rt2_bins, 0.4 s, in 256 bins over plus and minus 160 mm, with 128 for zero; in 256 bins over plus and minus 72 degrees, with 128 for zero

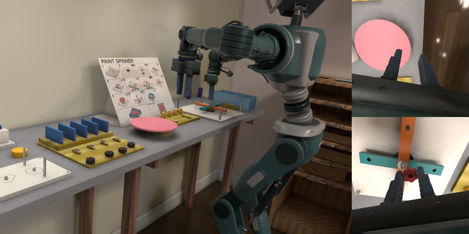R 406 -80 90, 0 0 -100, -40 92 0, 26. L 284 379 178, 0 -1 -100, -97 26 0, 32. Base. Camera -350 1370 389, 53 -81 -25, -81 -57 10

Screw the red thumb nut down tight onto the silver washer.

0 129 117 119 127 128 137 218 128 128 128 128 128 128 181 128 128 128
